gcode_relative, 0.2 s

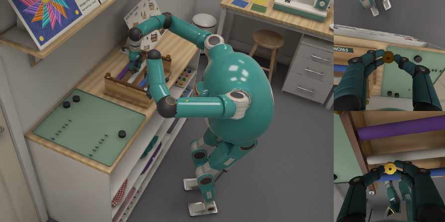R 497 -222 161, 0 0 -100, -53 -85 0, 17, tips 0 -17 145, 12 18 146, -12 16 146. L 418 4 184, -1 1 -100, 42 91 0, 18, tips 0 18 145, 12 -18 146, -12 -18 147. Base. Camera 578 1351 1403, -13 -70 -70, -99 10 8

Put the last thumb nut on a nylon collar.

T1 G91 G1 X-1.1 Y-37.4 Z2.5 A0.2 B-0.1 C15.8 S2.7
T2 G91 G1 X8.7 Y-43.7 Z-4.3 A-0.1 B-0.1 C4.2 S3.3
